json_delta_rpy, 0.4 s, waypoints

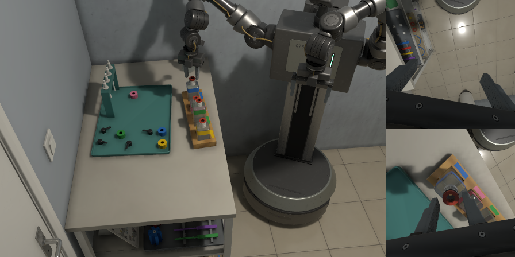R 266 -508 156, 0 0 -100, -2 100 0, 40. L 457 23 331, 0 0 -100, 0 100 0, 110. Base. Camera 1636 48 1289, -65 -27 -71, -35 94 -4

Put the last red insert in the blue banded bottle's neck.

{"right": {"position": {"x": -2.0, "y": -0.3, "z": 1.2}}, "left": {"position": {"x": -0.2, "y": -0.4, "z": 0.0}}}
